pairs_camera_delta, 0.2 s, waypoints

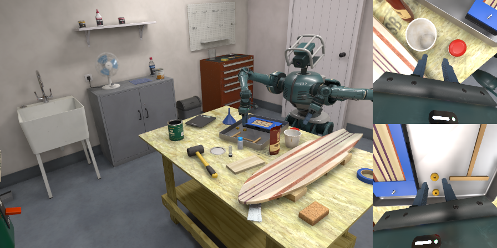R 415 -10 1777, 8 91 40, -54 38 -75, 35. L 729 -14 1538, -37 86 35, 39 -20 90, 37. Base. Camera 794, -8 -92 -39

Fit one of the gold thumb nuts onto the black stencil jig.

R: position x=+3 y=+40 z=+18 | L: position x=+0 y=+0 z=+0 rotation rx=+0.0 ry=+0.1 rz=+0.0 | base forward=+0 left=+0 turn_left=+0.0
